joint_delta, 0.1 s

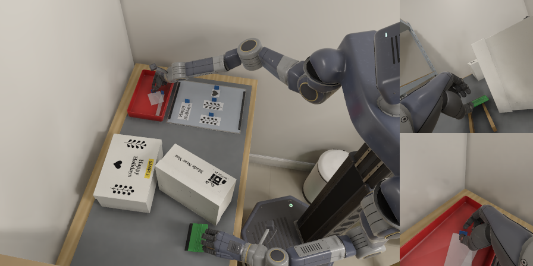R joints 60 70 -105 35 55 -34 104, 579 -652 40, 50 9 -86, -2 -99 -12, 5, tips 16 33 124, 16 61 126, 7 44 73, -10 41 64, -22 39 59. L joints -5 -9 6 100 64 -40 -55, 475 77 82, 41 -46 -79, -76 31 -57, 20, tips 15 -30 124, 22 -64 126, 4 -64 125, -12 -65 121, -27 -67 109. Torso joints 676. Base. Camera 587 379 1209, -12 -53 -84, -98 21 1

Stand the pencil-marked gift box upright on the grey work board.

R500500500500500500499499t500501500i500500500m500500501r500500501l500500500 L500501500498501500499499t501501500i500500500m500500500r500500500l500500500 B500500500
